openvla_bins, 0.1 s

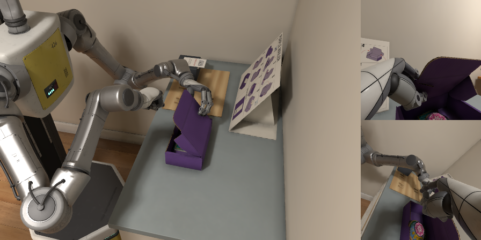R -92 -27 1072, 22 59 78, 50 -75 43, 0, tips 27 85 102, 31 118 131, 6 44 69, -11 40 64. L 68 -28 1155, -1 98 -19, -82 10 56, 4, tips 17 -43 132, 25 -63 134, 6 -64 134, -11 -64 131. Base. Camera 1689, -1 -74 -68

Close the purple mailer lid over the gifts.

128 128 128 129 128 127 0 128 128 128 128 128 128 128 128 128 128 128 128 126 130 130 127 131 125 0 128 128 128 128 128 128 128 128 128 128 128 128 128 128 128
